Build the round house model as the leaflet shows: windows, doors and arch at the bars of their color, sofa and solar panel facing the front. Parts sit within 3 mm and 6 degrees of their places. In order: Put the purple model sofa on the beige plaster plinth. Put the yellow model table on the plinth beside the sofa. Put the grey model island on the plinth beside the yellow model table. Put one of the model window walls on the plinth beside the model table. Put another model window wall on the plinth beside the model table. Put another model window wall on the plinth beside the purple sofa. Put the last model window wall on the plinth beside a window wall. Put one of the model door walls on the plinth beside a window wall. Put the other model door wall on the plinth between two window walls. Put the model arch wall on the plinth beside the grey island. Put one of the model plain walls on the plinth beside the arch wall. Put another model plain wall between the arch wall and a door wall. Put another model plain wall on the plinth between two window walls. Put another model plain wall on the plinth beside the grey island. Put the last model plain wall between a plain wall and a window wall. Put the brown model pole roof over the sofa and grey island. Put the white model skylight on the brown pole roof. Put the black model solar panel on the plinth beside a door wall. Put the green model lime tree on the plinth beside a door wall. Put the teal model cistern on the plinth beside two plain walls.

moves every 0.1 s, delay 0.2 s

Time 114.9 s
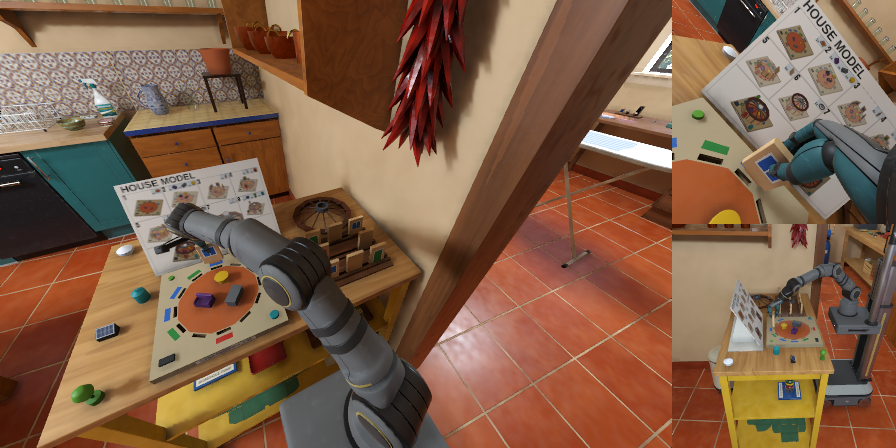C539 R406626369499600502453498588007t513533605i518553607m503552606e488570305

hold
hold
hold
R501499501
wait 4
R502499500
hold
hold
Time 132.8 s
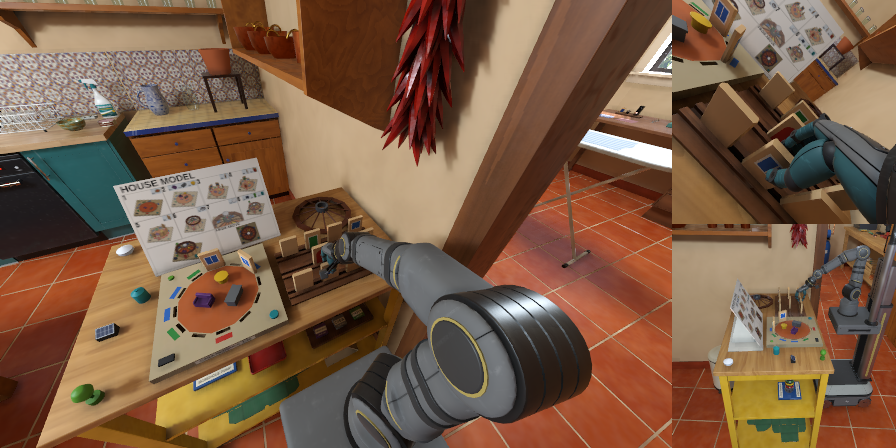C539 R499634359499600502455497589013t513528605i518554605m503551605e537550272

Rt501511498i500496500m500493498
Rt501513496
Rt500513496i500496500
Rt499514495i499495499
hold
Rt499514495
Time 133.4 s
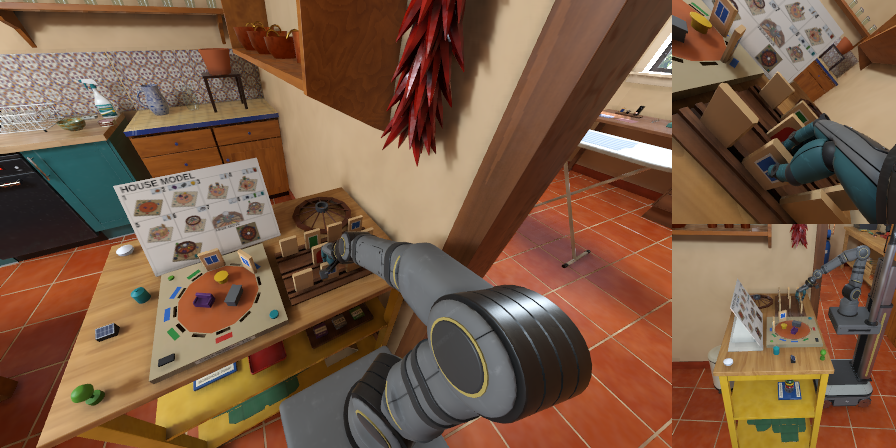C539 R499634359499600502455497589008t514531605i519552606m503550606e537550272

R500499501
R500491501
R500481501
R500471501
R499463501500499500500
R494453499500497500500
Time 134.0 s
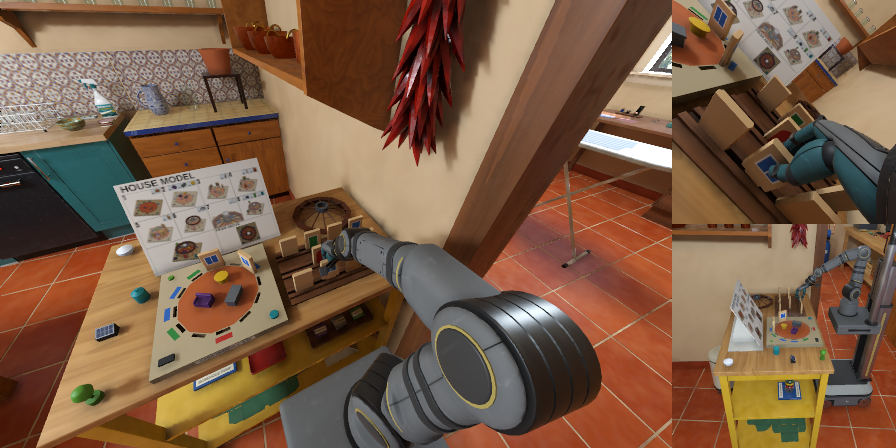C539 R499630359499600502455497589007t513532605i518552606m503550606e537550270

R486446497500494500500
R473452493500488500500
R460465490500483500500
R450484488499479500500
R447498487499477500500
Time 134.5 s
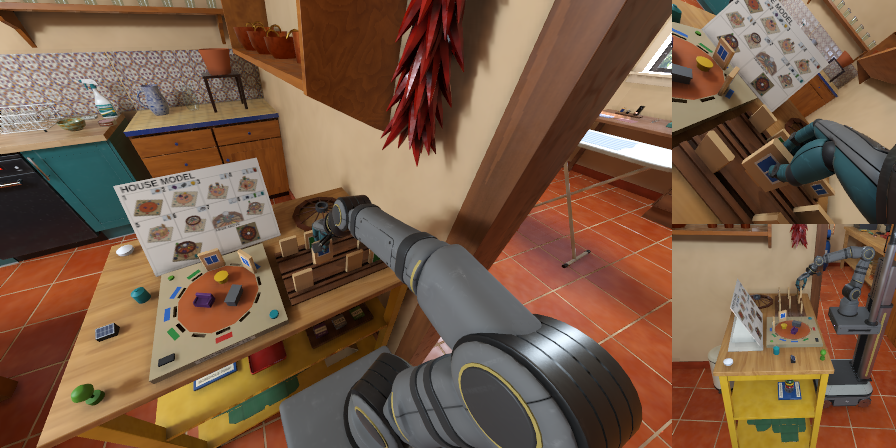C539 R492609357499600503446497584007t513532605i518552606m503550606e540551265

R446506487499477501500
R446508486500477501500
R446508486500477501500
R446508487500477501500
R446509487500476501500
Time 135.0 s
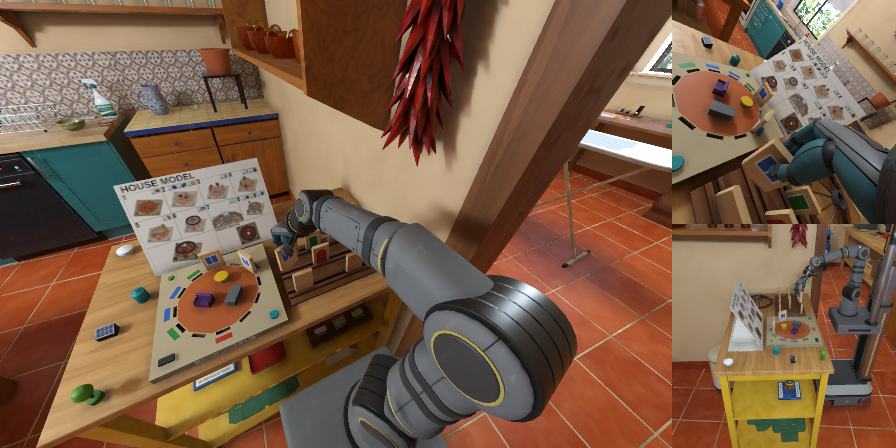C539 R466609351498600501418498557007t513532605i518552606m503550606e534549275

R447509487500477501500
R447509486500477500500
R447508486500477500500
R446508486499477501500
R446508486499477501500
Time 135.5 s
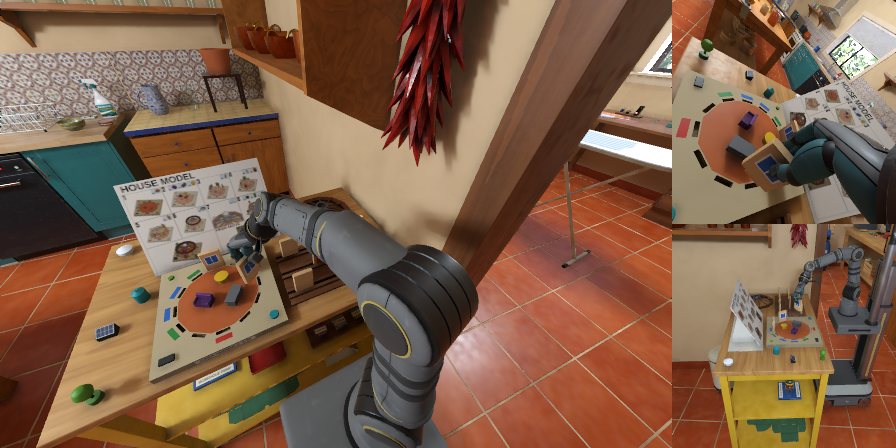C539 R444613345498600501404498528007t513532605i518552606m503550606e522549281

R447509487499477501500
R447509486500477501500e454518515
R447508486500477501500
R447508486500477501500
R447509487500477501500
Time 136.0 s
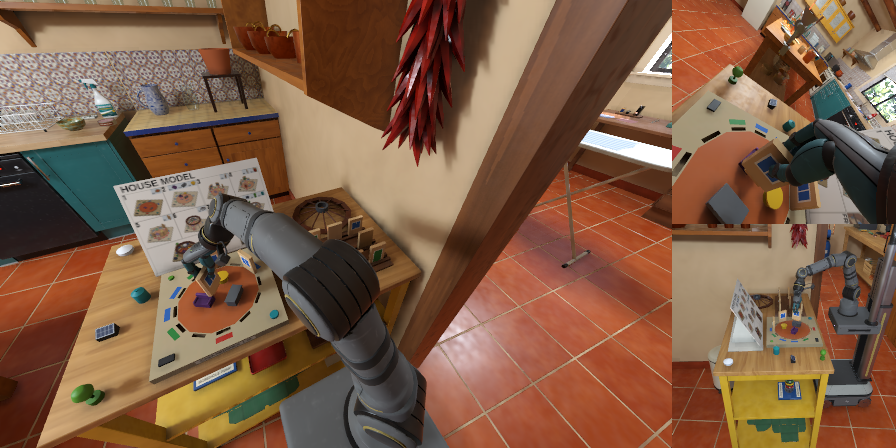C539 R417617338498600499401498488007t513532605i518552606m503550606e497557290

R448512488500478501500
R454520489500480501500
R464526491499484501500
R479524495499490501500
R491517498500496501500
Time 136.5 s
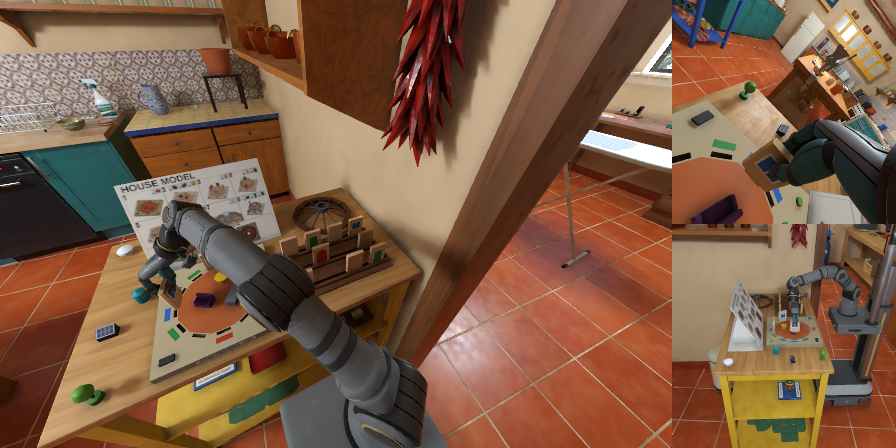C539 R396623333499600498409498458007t513532605i518552606m503550606e482571298

R498508500
hold
R501500500
hold
hold
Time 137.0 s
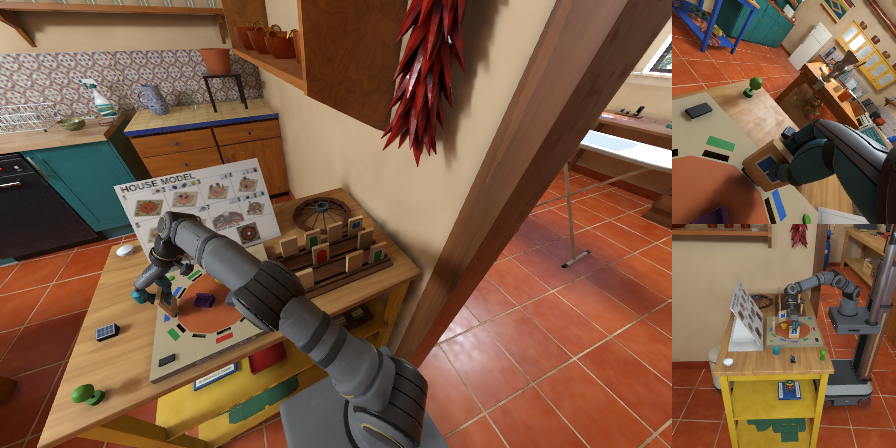C539 R392630332498600498412497453007t513532605i518552606m503550606e477578301

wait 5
R501498501
hold
hold
hold
R502499500499497501500
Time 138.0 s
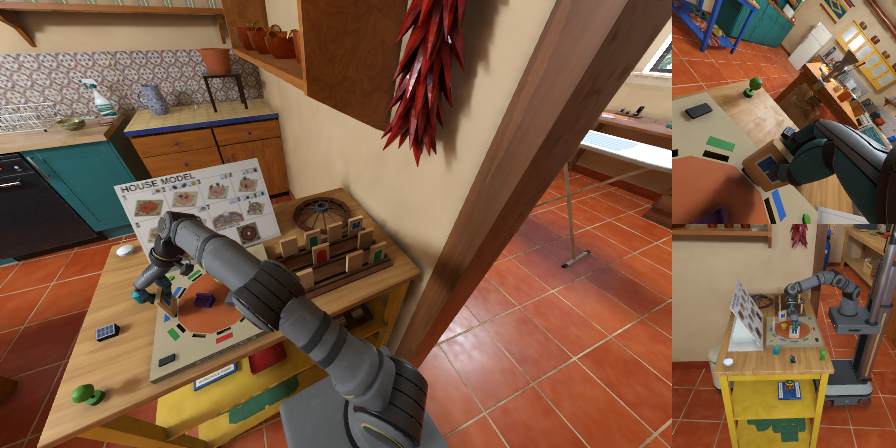C539 R392629332498600498412497453007t513532605i518552606m503550606e478578301

R502499500498495502500
R502499500498495502500
R501500501499497502500
R501502500499498501500
R501505500
R501508500
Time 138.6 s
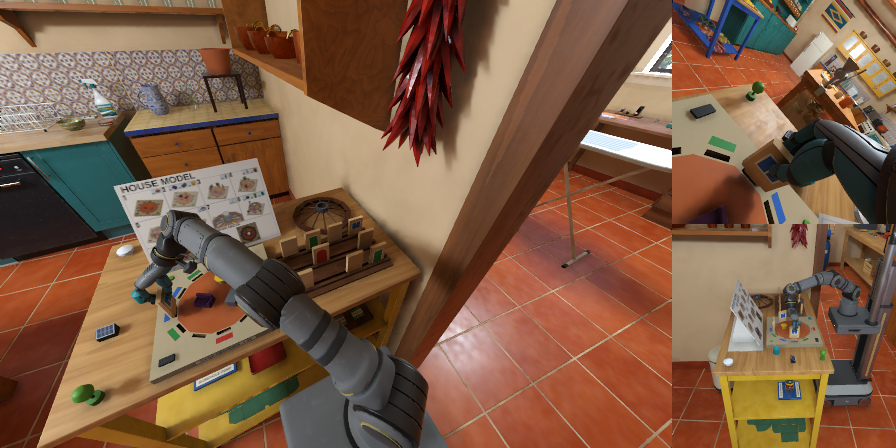C539 R392629331496600496415494448007t513532605i518552606m503550606e478579303

R501509500
R501507501
R501503501
hold
hold
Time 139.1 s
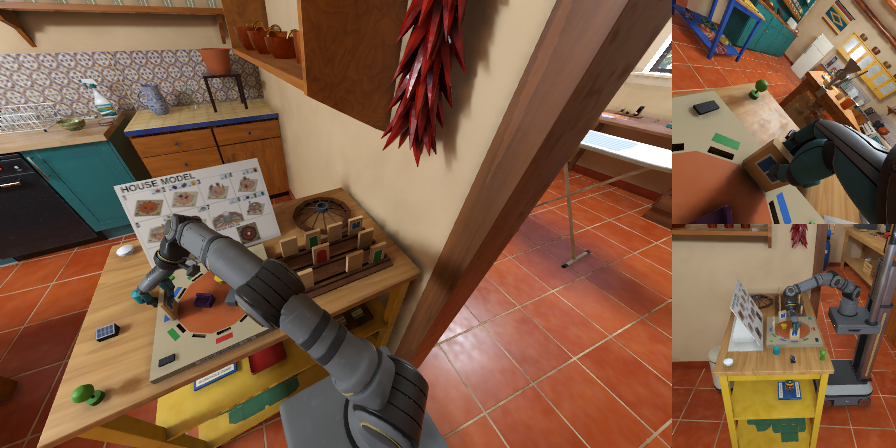C539 R392633331496600495415494447007t513532605i518552606m503550606e477580303

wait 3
Rt499503499i500497499m500497499
Rt501500500i500499500m500499500
Rt500499500i500501500m500501500
R501498500t500499500i500502500m500502500
R501491500t500499500i500503500m500503500
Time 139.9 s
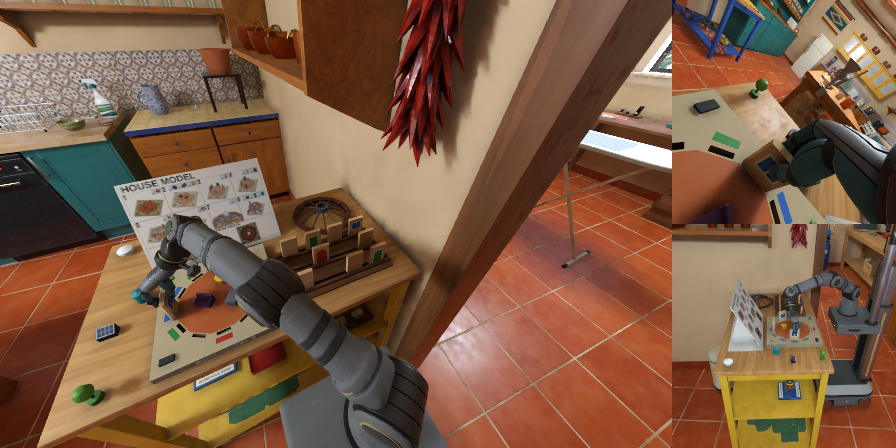C539 R392633331496600495415494448009t513530605i518552606m503551606e477580303

R501482501t500498500i500503500m500503500
R502474501t500491499i500507499m500507499
R506471504500502500500t500490499m500507499
R519474512500507500500i500504499m501505499
R535480522500513500500i500501500e523467490
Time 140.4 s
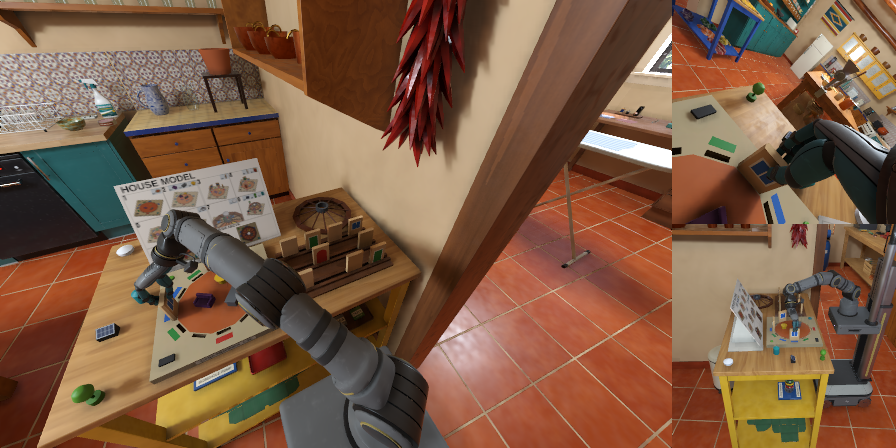C539 R392628331496600496415494448016t513527605i518556606m503555606e478579303

R548489529500517500500e530462487
R554495533500519500500
R556499534500520499500
R557500535500520499500
R557501534500520499500
